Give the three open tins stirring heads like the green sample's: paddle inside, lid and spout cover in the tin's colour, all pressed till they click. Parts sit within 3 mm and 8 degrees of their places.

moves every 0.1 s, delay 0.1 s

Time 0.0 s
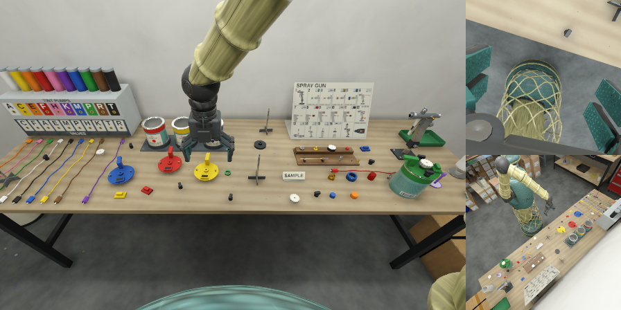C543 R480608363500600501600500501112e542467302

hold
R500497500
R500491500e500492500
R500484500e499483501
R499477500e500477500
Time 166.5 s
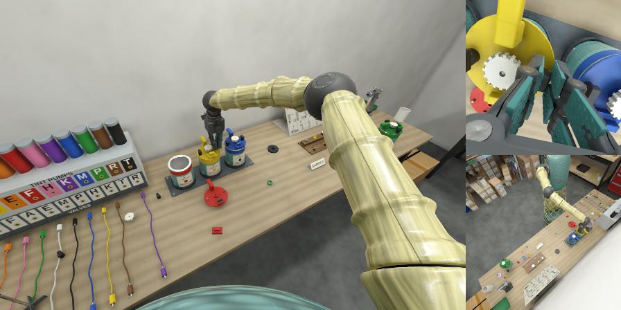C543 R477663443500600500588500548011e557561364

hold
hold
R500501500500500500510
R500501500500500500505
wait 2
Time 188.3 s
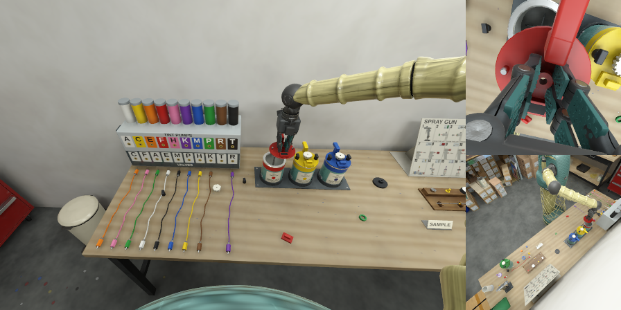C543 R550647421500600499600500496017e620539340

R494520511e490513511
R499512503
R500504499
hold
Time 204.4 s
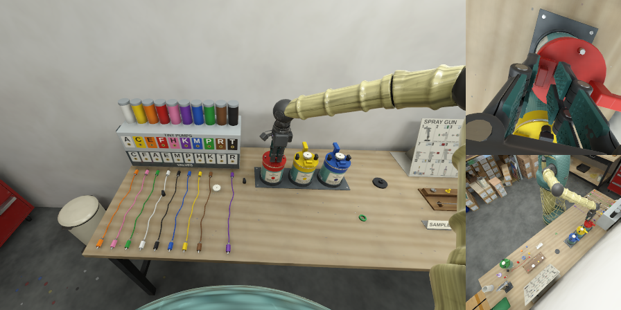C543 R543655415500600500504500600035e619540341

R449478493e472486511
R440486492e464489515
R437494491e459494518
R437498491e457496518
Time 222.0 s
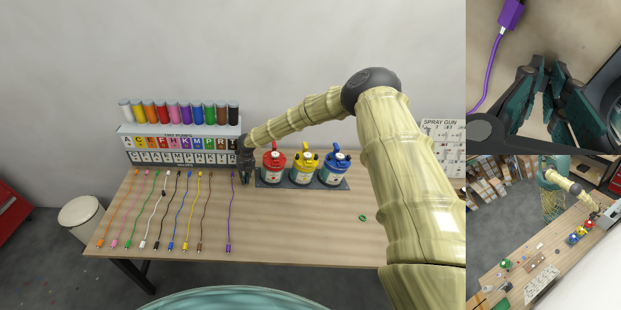C543 R513699418500600500597500522011e578557361

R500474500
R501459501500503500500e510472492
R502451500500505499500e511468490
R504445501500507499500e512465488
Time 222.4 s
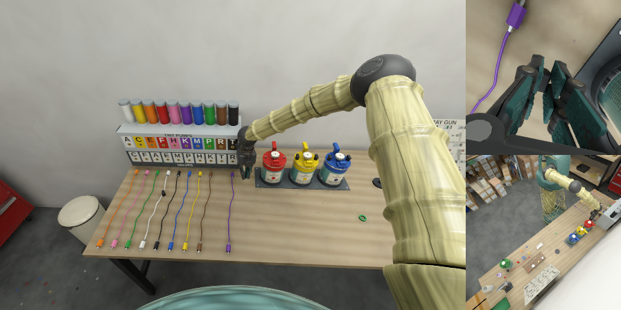C543 R514686418500600500598500519012e580550359

R507443503499508500500
R511443505499508500500
R517447507499508500500e517470484
R524462509500507500500e521481486
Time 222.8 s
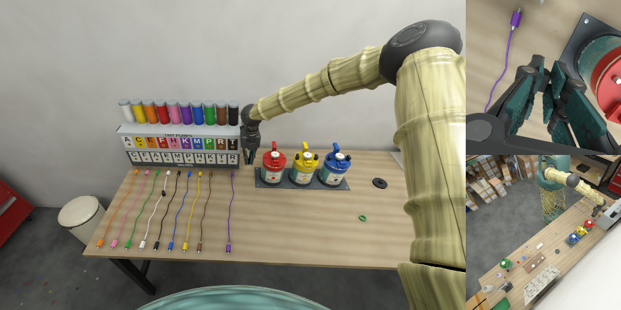C543 R517662419500600500600500508011e586534353

R531478512500506500500e522492490
R536493514500506500500e521501493
R536503514500505500500e519507496
R528511510500504499500
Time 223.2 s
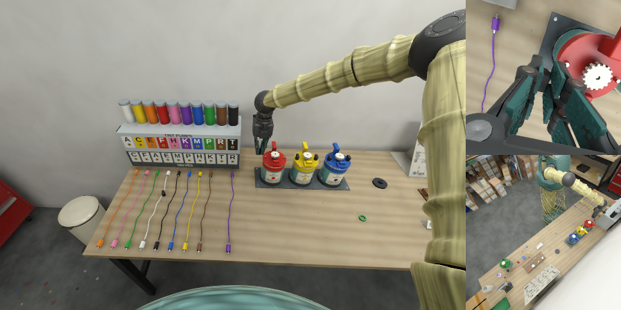C543 R531654425499600500600501498011e595529348

R516514506
R506510502
R501503500500500500500
hold
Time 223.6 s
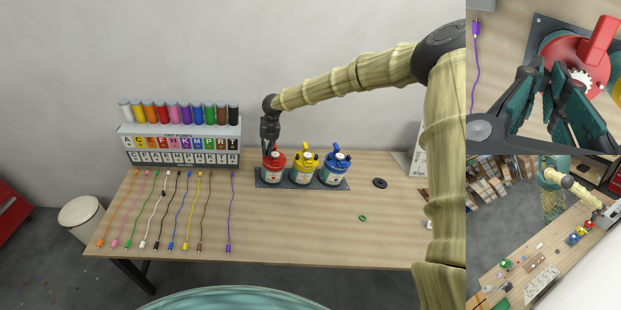C543 R537658427500600500600500495011e598532348

R500499500
hold
R499502500
R499504499500499500500
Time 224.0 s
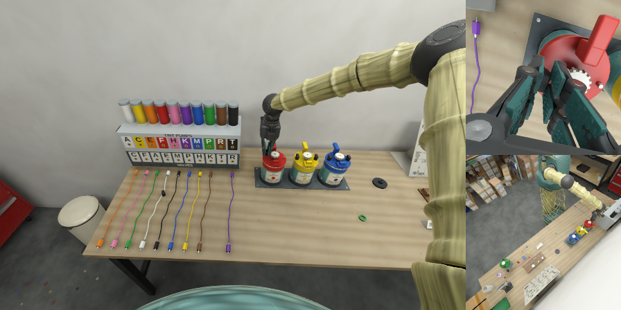C543 R537658427500600500600500495011e598532349

R500505499
R500505500
R500506500
R499506500
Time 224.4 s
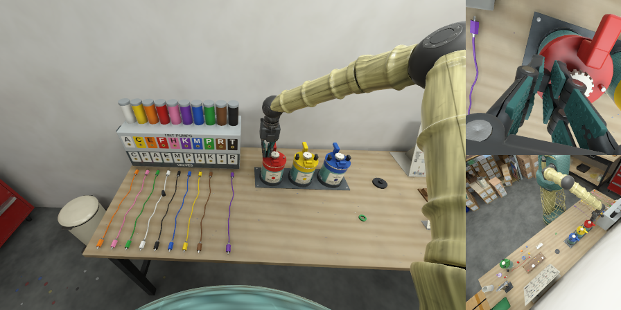C543 R537660427500600500600500496011e598533349

R499505499
R500505499
R500505500
R500505500
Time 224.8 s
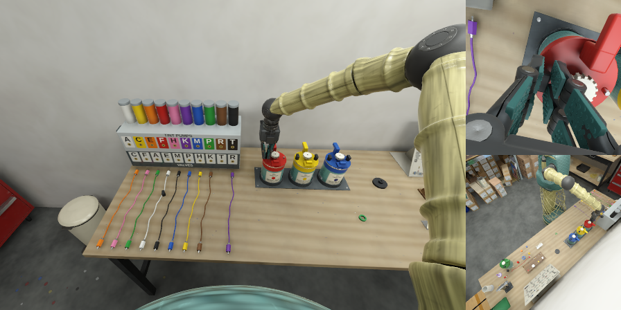C543 R537663427500600500600500496011e597535350

R500506500
R500508499
R500511499e501507502
R500513499e501509503
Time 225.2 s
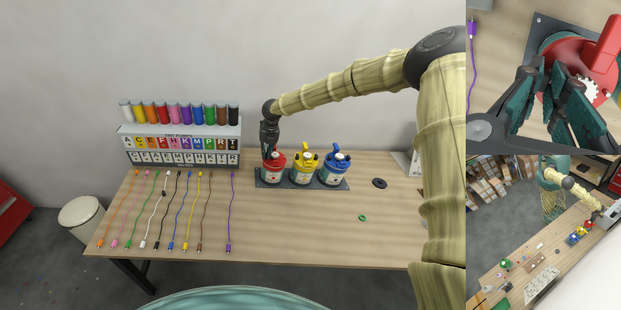C543 R537663427500600500600500496011e597535351

R501515499
R501518499
R500519500
R501522500
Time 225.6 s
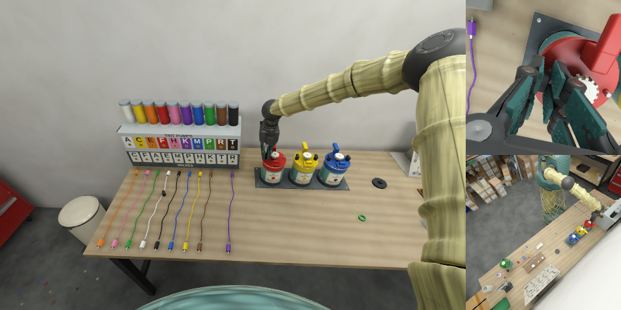C543 R537664428500600500600500496011e597536352

R501523500
R500502503
hold
hold
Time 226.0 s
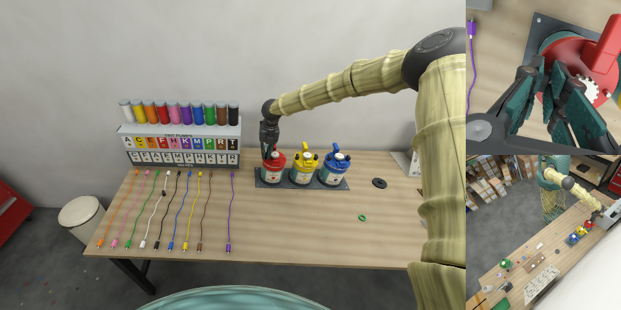C543 R537663427500600499600500496011e597536350

R500503500
hold
hold
R500501501500500500500
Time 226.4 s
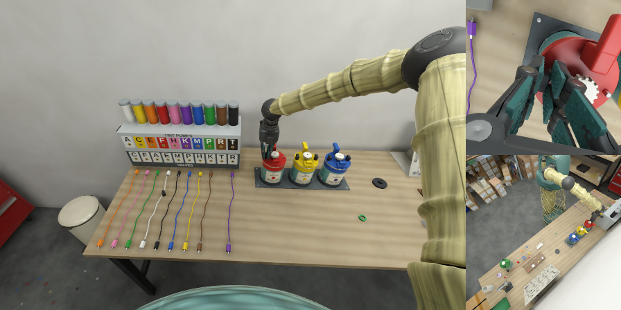C543 R537663427500600499600500496011e597536351

hold
hold
hold
R500500500500500500500
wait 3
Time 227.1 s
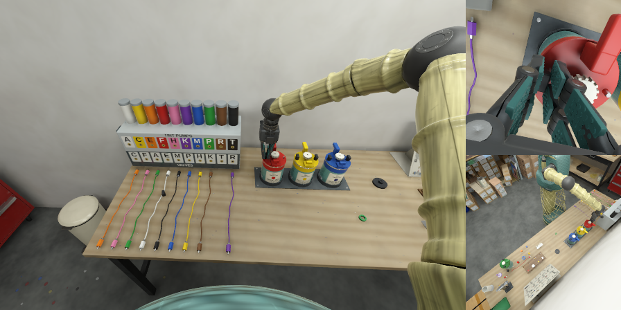C543 R537663427500600499600500496011e597536350

R499500500500500500510
R499500500500500500505
hold
R500500500
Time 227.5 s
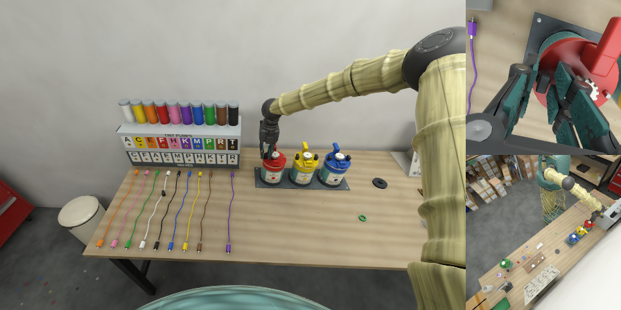C543 R537663427500600499600500496021e597536350

hold
hold
hold
hold
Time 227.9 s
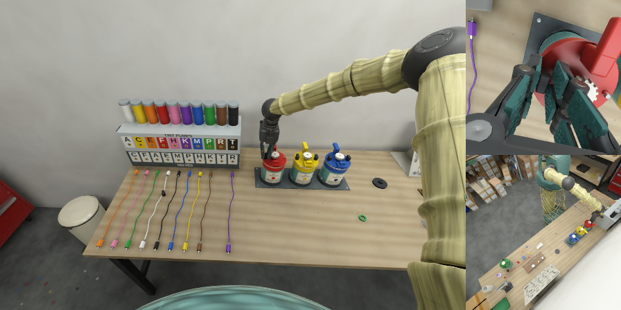C543 R537663427500600499600500496016e597536350

R499490500501500500500
R497482500501499500520
R485479497
R471483493500499499500e485489501
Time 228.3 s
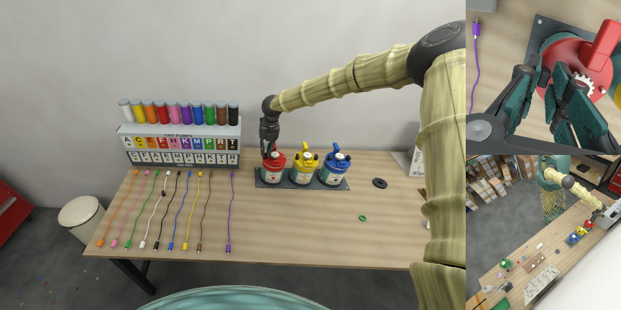C543 R536659427499600500600501497020e597533349

R455489490500498499500e475491505
R445495488500497500500e467494508
R441498486500496500500e463495508
R440499485500496500500e461497508
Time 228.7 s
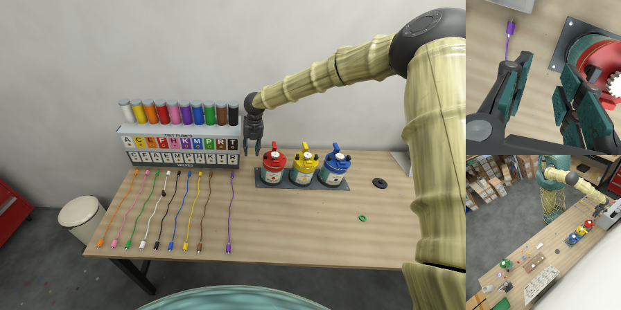C543 R516655423500600500600500500036e587529351

R439500485500497500500e460499508
R440500486500497500500e460501507
R439500486500496500500e459502506
R439500485500496501500e458503505
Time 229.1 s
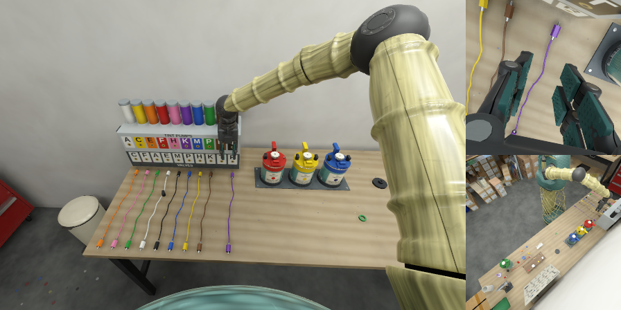C543 R487655416501600500600499506036e565529355

R439500486500496501500e458505504
R440500486500496500500e456507503
R440501486500496500500e456507501
R440502486500496501500e456509500
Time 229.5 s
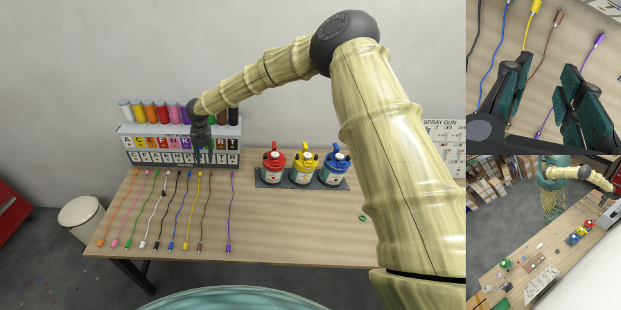C543 R464655410501600500599499511036e550530356

R440505486501496501500e456513500
R441509486501496500500e455518500
R443515486500496500500
R445522487500496501500
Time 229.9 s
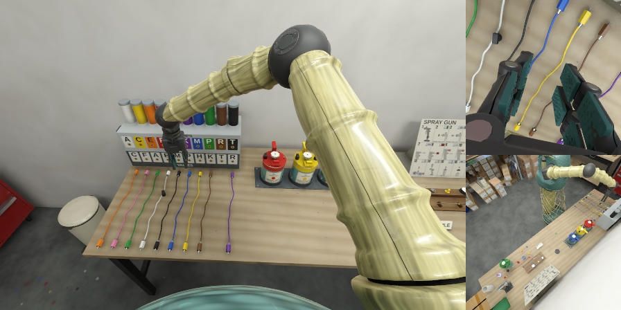C543 R438657404501600500598499517036e531536356

R450532489500496501500
R456541490501497501500e460539498
R469547493501497500500e469542499
R481548495e477539499
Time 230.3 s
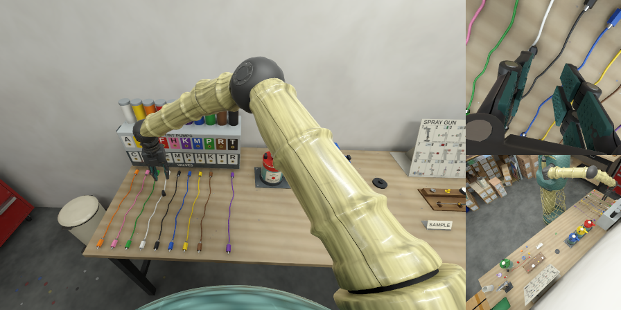C543 R417672399500600500597500523036e512549355

R491538498501499501500e489530501
R497528499501499501500e499525503
R501514501
hold
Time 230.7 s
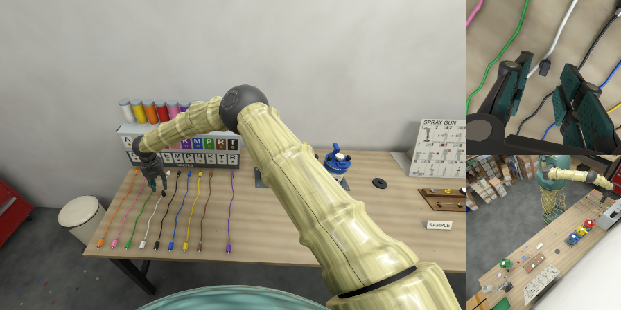C543 R413687399500600500597500525036e505564355

hold
hold
R501509500500502500492
R502518501500503500500
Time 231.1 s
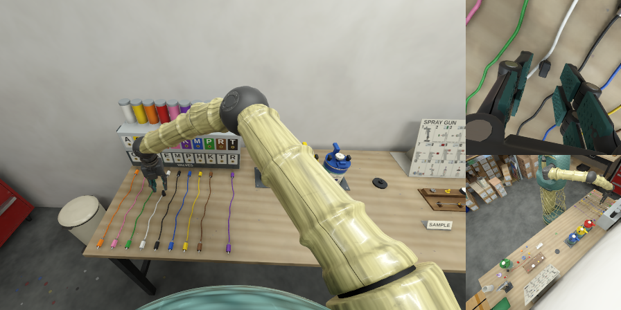C543 R413688399500600501597500524036e505565355

R501522500500503500500e502520502
R501520501500502500500e507525504
R501517500e506520504
R501511500e501510502
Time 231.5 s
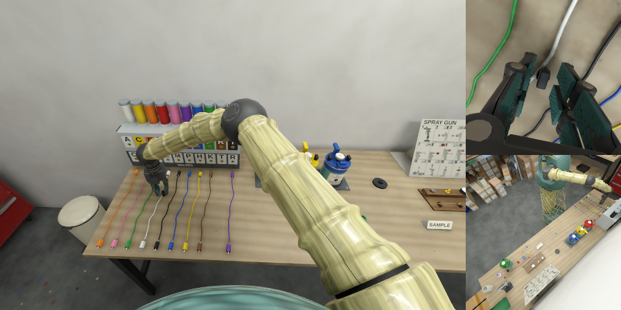C543 R414698399500600500598500521028e506575356

R499505500
R499502499500500500500
hold
R501500500500500500472
